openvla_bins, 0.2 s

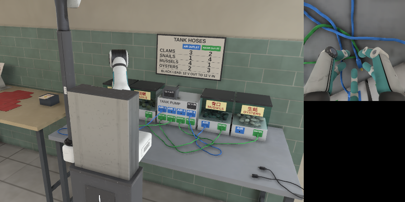R -245 127 1749, -2 94 34, 36 -31 88, 46, tips 0 -31 146, 29 -10 146, 18 25 147, -18 25 147, -29 -10 146. Base. Camera 751, 2 -94 -34

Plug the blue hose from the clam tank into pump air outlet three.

136 125 139 129 127 128 57 128 131 127 125 129 127 126 126 127 130 125 127 131 129 127 128 128 128
